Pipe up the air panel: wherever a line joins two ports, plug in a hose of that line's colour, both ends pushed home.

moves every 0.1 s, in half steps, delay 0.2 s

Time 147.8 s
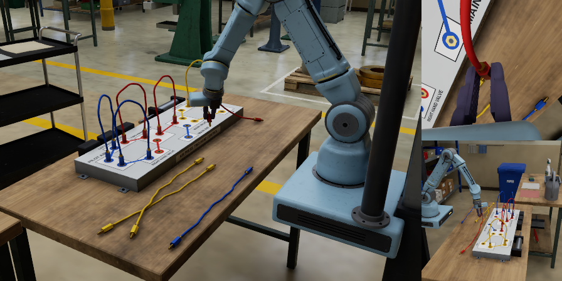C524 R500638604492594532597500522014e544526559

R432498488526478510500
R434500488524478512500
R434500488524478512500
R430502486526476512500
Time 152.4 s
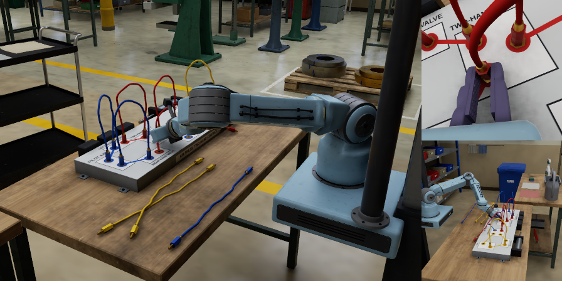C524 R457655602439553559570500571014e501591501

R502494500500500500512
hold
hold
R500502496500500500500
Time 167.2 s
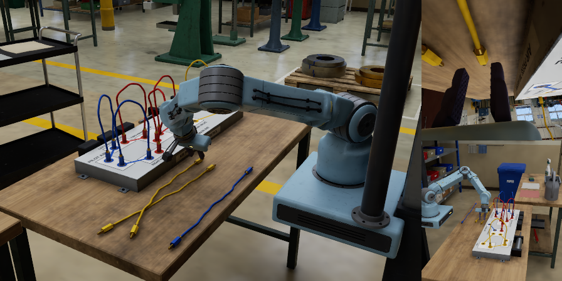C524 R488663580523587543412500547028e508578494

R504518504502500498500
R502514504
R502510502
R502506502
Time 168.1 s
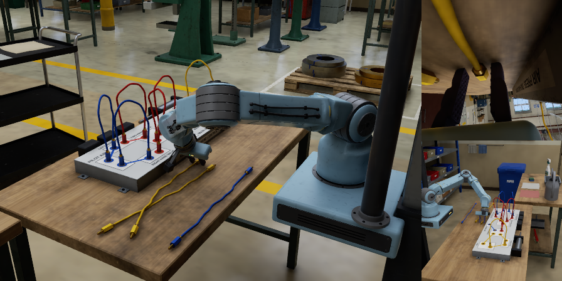C524 R489668581525584548411500546028e506587492

hold
hold
hold
hold
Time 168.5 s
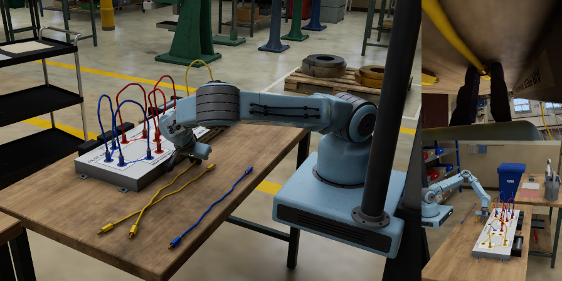C524 R489668581525584548411500546014e506587492

hold
R502478502496506502500
R508454506490512506500e504454520
R530442520484518510500e506428540
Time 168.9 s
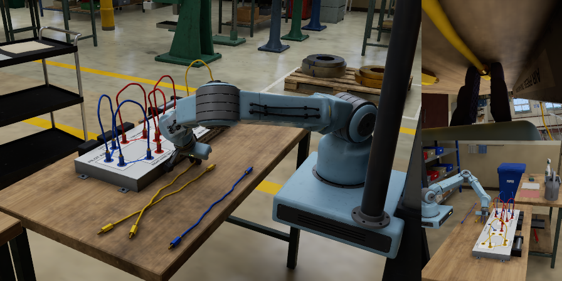C524 R489667581525585546412500548014e506586492

R554442536480524514500e506412564
R572452550478526514500e506414582
R582462556478526516500
R584470556480526518500
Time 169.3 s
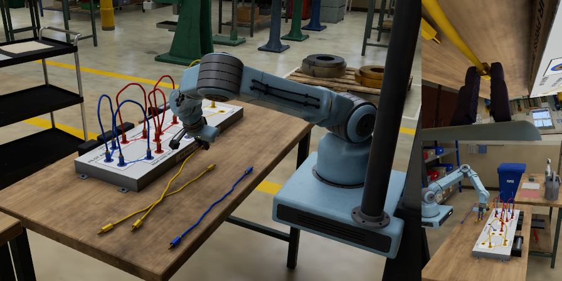C524 R497656587523592532420499560014e507573500

R584472556482526518500
R586474556482528518500
R586474558482526518500e530446606
R586474556484526520500
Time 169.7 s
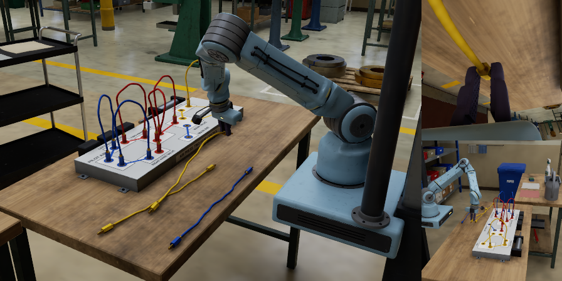C524 R516649599515598514433499575014e511555522

R586474556486526520500
R588474558486526522500
R582474560488526522500
R568472570488528522500e554480600
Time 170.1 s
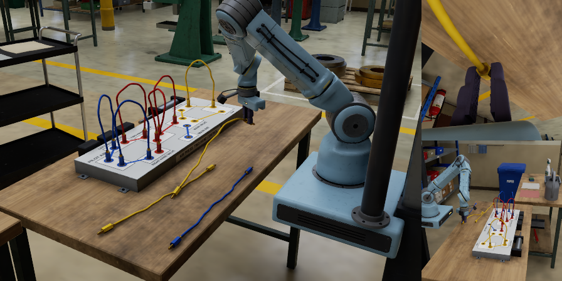C524 R535644612501600501450500586014e520543546

R544474580490528524500e548494596
R496482582492526526500e538504580
R448488578492526526500e524514562
R418496566494528526500e512518546
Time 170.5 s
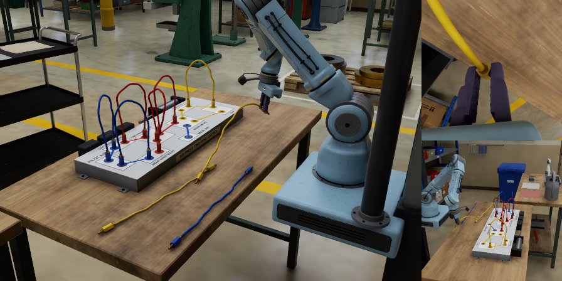C524 R547638628482598494469500595014e532538568

R408500558496528528500e506518536
R406500552496526528500
R402500552498528528500
R400502554500528528500
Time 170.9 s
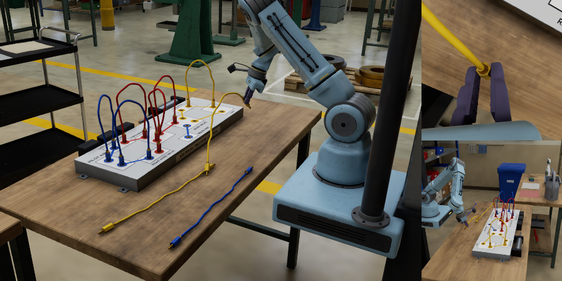C524 R530637642462592496489500599014e535542579

R404502550502528528500
R404502552502528528500
R402500552504528528500e480532516
R402502552506528528500e474536512
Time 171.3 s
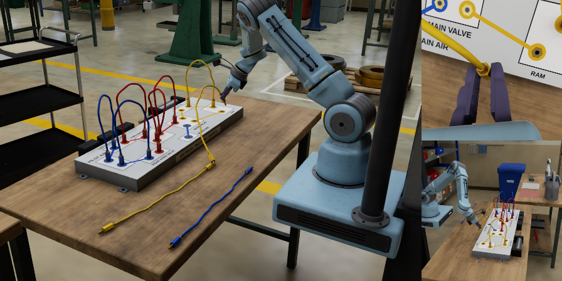C524 R509636654444583506510500599014e535546585

R402504550508528528500
R406510552510528526500
R410516546510528526500
R426524542512530526500
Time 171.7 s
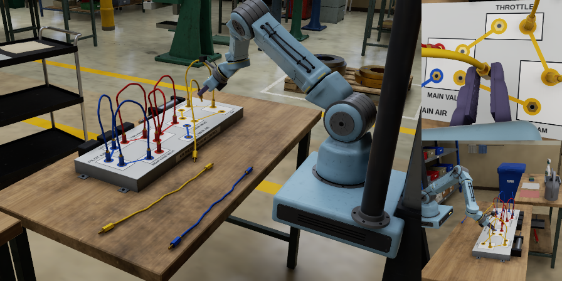C524 R488637666431569522530500595014e531554589

R446532528512526524500
R462534518508516514500
R476530510
R486518502
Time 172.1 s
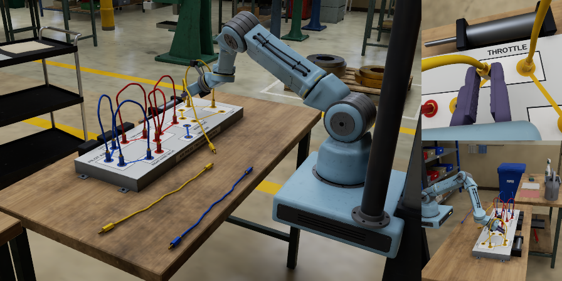C524 R474642674426554541548500588014e525564591

hold
hold
hold
R500502500
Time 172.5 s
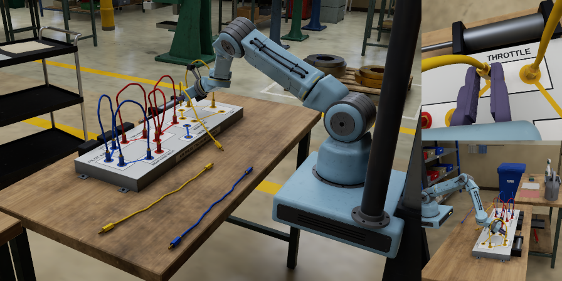C524 R472645675426553542549500587014e522569591

hold
hold
hold
hold
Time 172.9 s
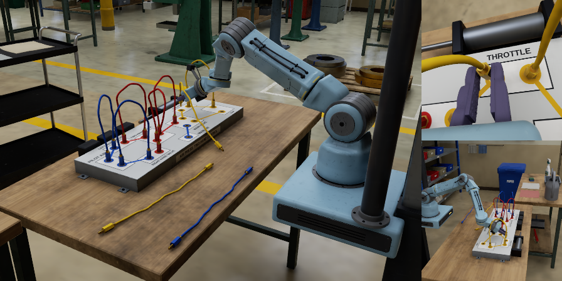C524 R472645675426553542549500587014e522569591

R502508502
R502516504
R502518502
R500514500
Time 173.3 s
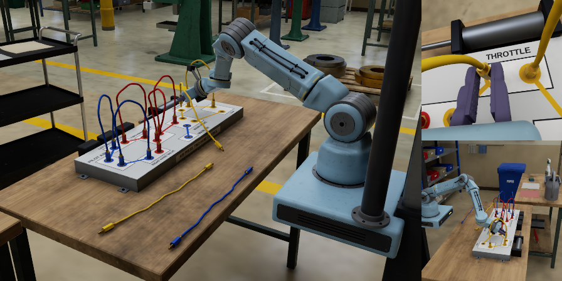C524 R472646676426553542549500587014e522569592

R500512500
R500516500
R500518500
R500518500
